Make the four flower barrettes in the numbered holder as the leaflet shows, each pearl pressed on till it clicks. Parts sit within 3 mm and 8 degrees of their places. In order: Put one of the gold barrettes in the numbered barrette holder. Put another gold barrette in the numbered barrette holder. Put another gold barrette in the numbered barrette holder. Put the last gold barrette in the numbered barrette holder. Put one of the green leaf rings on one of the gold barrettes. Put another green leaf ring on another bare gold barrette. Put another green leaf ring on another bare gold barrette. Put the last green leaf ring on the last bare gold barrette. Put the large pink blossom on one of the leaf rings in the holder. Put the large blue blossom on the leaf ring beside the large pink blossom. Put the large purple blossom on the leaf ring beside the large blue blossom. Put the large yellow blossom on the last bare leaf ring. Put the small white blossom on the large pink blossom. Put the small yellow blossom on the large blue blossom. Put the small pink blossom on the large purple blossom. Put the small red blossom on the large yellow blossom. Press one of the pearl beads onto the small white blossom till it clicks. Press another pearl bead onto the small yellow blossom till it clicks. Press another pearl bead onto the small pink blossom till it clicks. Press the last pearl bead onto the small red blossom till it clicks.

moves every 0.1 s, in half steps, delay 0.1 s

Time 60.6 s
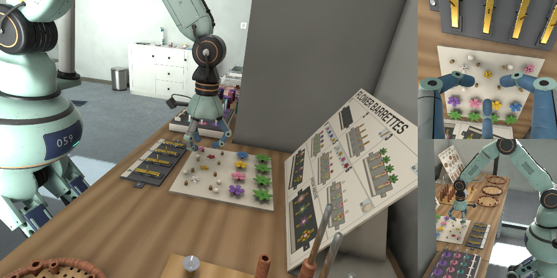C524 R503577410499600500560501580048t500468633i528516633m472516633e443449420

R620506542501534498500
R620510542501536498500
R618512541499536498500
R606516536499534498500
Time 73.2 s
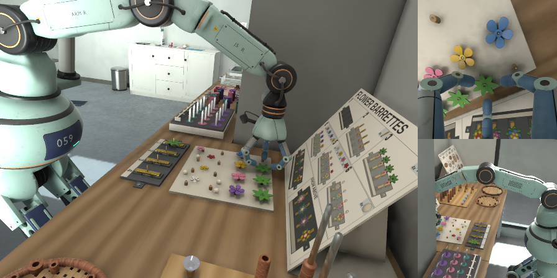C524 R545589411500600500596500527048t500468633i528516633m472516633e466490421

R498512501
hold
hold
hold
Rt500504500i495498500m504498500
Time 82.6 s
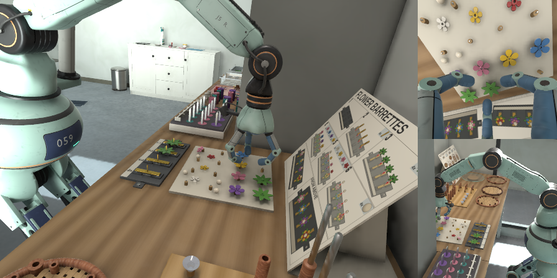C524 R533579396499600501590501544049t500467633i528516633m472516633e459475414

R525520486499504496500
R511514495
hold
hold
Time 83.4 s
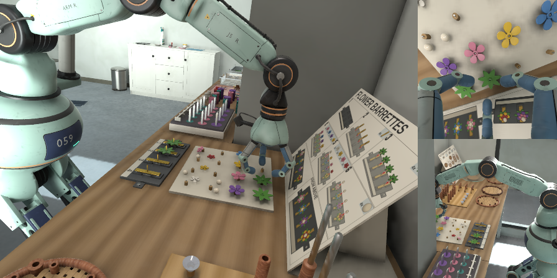C524 R540584393500600500593500538049t500467633i528516633m472516633e463485412

hold
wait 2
R500508500
R501516502500502500500
R501526502
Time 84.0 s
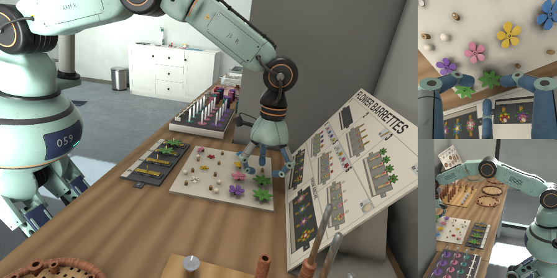C524 R540584393500600500593500538049t500467633i528516633m472516633e463485412

R500530500
R500526500
R500520500
hold
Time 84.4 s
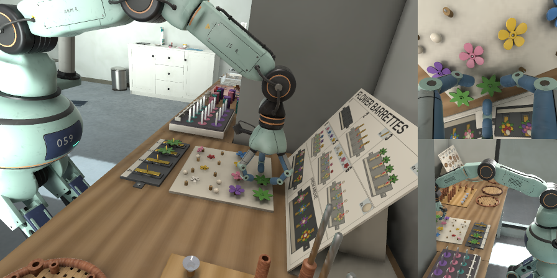C524 R540590393500600500593500537049t500467633i528516633m472516633e464489412

hold
Rt500505500i495497500m505497500
hold
Rm504498500
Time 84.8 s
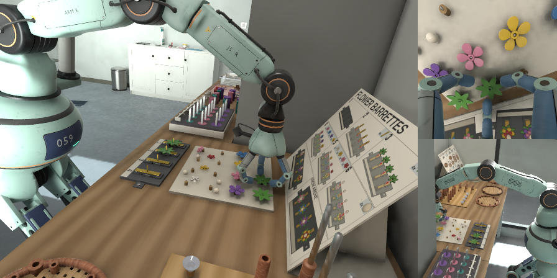C524 R540591393500600500593500537047t500468633i527516633m472516633e464489412

Rt500502500i495497500m505497500
Rt500507500i495498500m505497500
Rt500506499i495498499
Ri494498499m506498499
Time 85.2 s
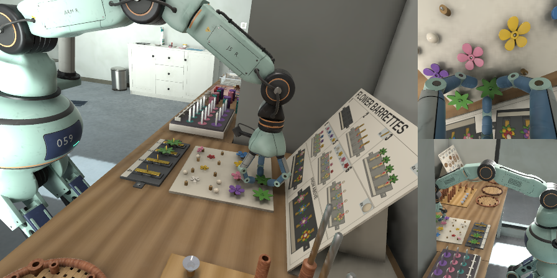C524 R540591393500600500593500537036t500474633i523512633m477512634e464489412

R500502500t500503500i499500499m502501499
Rt500502500
Rt500503500i499501499
Rt500503500
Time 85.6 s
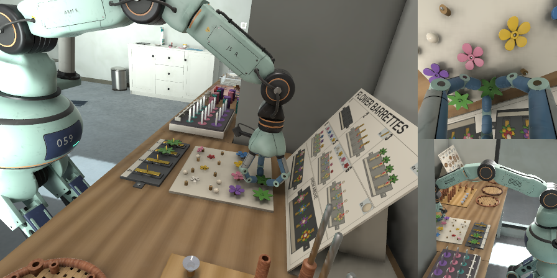C524 R540591393500600500593500537031t500479633i522511633m478512634e464489412

Rt500503500
Rt500503500m501500499
Rt500499500i498500499m502500499
Rt500501498i494498497m506498497
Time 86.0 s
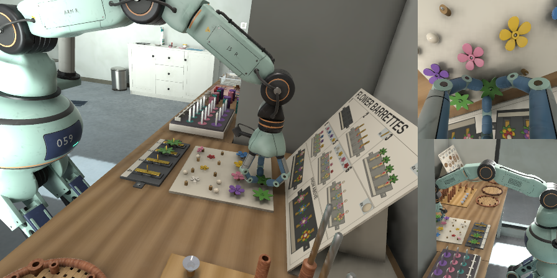C524 R540591393500600500593500537029t500482633i522512633m478512633e464489412

Ri494497497
Rm507497497
hold
Rm506498497
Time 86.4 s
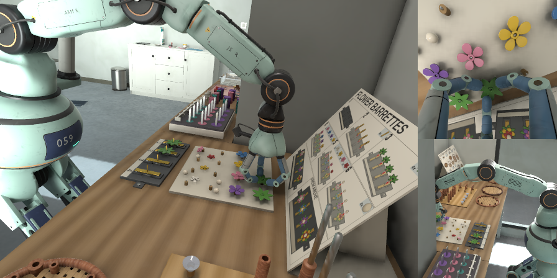C524 R540591393500600500593500537029t500482632i522511633m478511633e464490412

hold
Ri493499497
R500498500
R500488500
R498476501
R490460503
R476448505501496502500
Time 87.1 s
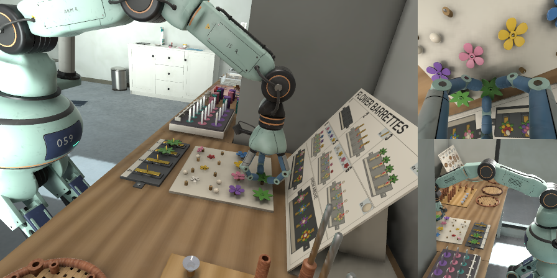C524 R540589393501600500593499537029t500482632i522511633m478511633e464488412

R448456513501490502500
R418472520500484500500
R399484525500478500500
R389488526501476502500i494498497
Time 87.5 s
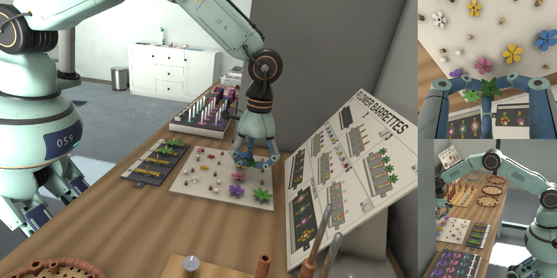C524 R529580396501600500590499543029t500482632i522511633m478511633e457471413

R385494527499478502500
R385498527499478502500
R384500530501476502500
R385504527501476502500
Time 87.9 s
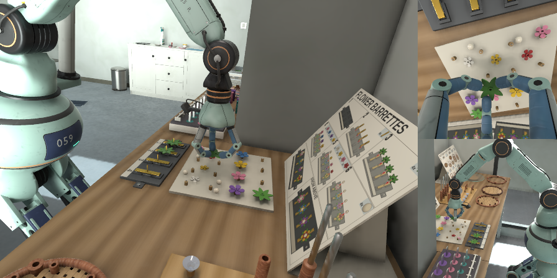C524 R505579401501600499581500558029t500482632i522511633m478511633e446452416

R387508527501478502500
R389510526501478504500
R401514525501478504500
R420518519501482502500
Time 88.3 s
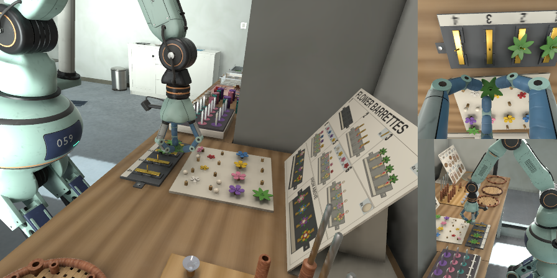C524 R480580407501600500570500572029t500482632i522511633m478511633e436442419

R448520513
R473518508
R490514503
R498508501
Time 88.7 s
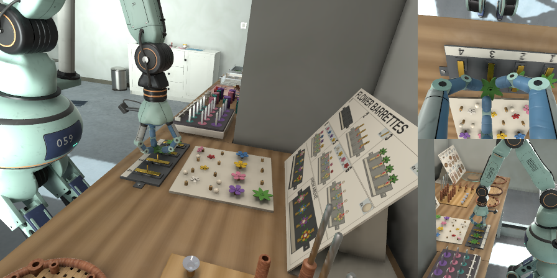C524 R467584410500600500564500577029t500482632i522511633m478511633e434441419

hold
hold
R502500499500498500500
hold
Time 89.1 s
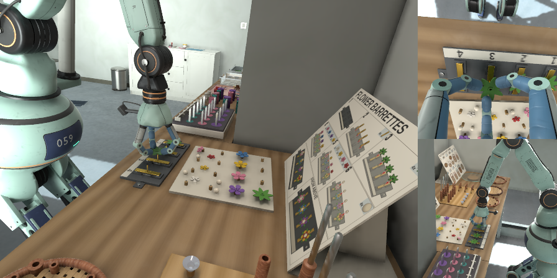C524 R467585410500600500564500577029t500482632i522511633m478511633e435441419

hold
hold
R500506500
R500510500
R502510499
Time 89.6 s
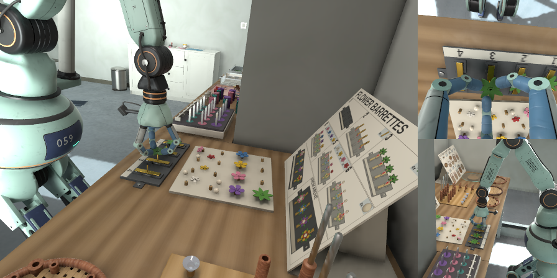C524 R467585410500600500563500577029t500482632i522511633m478511633e436442419

R506508498
R504506499
R500506500
hold
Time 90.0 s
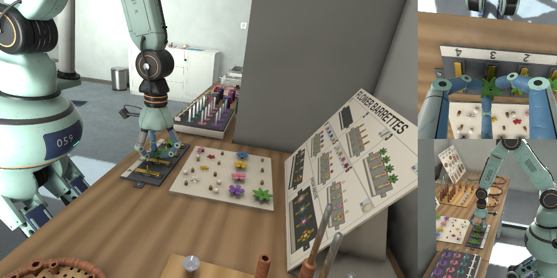C524 R468587410500600500563500577029t500482632i522511633m478511633e437443418

hold
hold
R500508500
R500516500500502500500
R500518500
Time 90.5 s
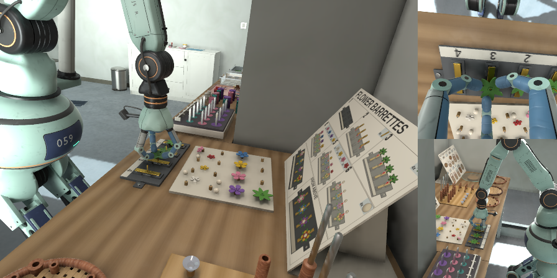C524 R468588410500600500563500577029t500482632i522511633m478511633e438444418

R500516500
hold
Rt500501500i495499498m505499498
R500500500i498499499m502500499
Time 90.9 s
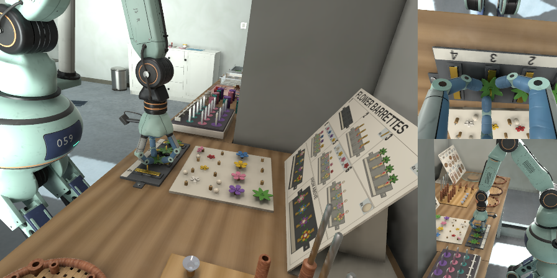C524 R468591410500600500564500577029t500482632i522511633m478511633e440446417

Rt500499500i501501500m499501500
Rt500496500i503502500m497502500
Rt500494500i505503500m495503500
Rt500488501i508505503m492505502
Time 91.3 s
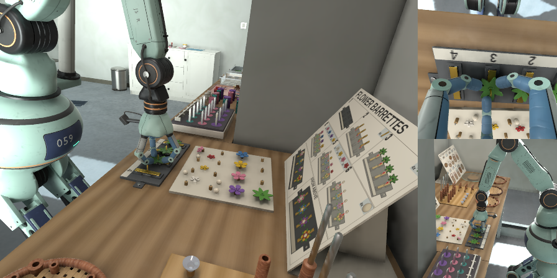C524 R468591410500600500564500577031t500481632i523512633m477512633e440446417

Ri504503500m496504500
hold
Rt500497500i499501499
hold
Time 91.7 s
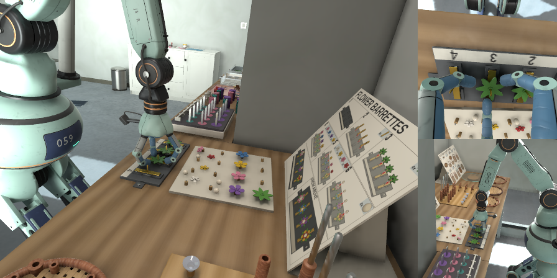C524 R468591410500600500564500577048t500469633i529515633m472516633e440446417

hold
hold
R500488500
R502474499
R507454496
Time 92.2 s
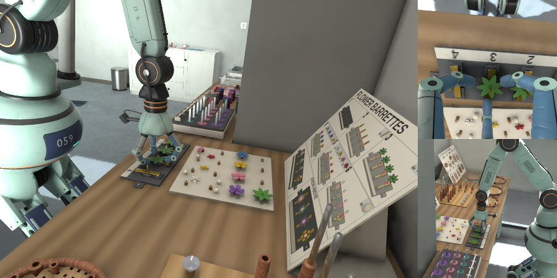C524 R468590410500600500564500577049t500468633i528516633m472516633e440445417

R520440490500498500500
R555450476500494500500
R588470460500492500500
R604486451501490502500
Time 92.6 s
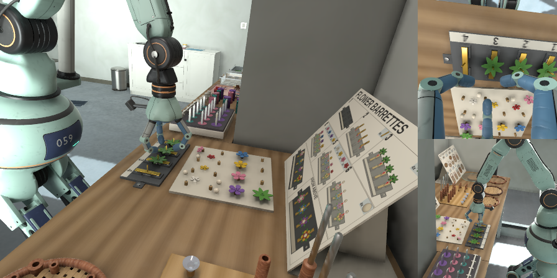C524 R476579406500600500562500579049t500468633i528516633m472516633e434440418

R606492450498490501500
R607494452498490499500
R607498452499490498500
R606502450500490500500
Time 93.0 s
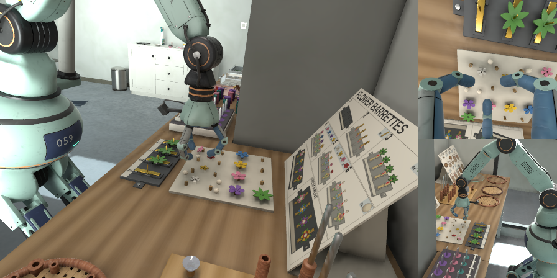C524 R499577396500600500556500583049t500468633i528516633m472516633e442449414

R608504450499490498500
R608506450499490498500
R603510453499490498500
R590516459499490498500
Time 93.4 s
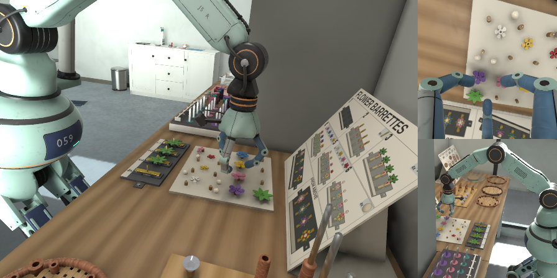C524 R523578385499600500549500587049t500468633i528516633m472516633e453465409

R575520466499492498500
R550522477
R526520488
R509512495
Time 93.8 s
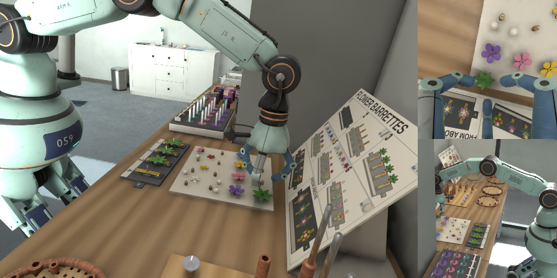C524 R536583379499600501545500589049t500468633i528516633m472516633e461485405

R503506497
R502502499
R500502500
hold
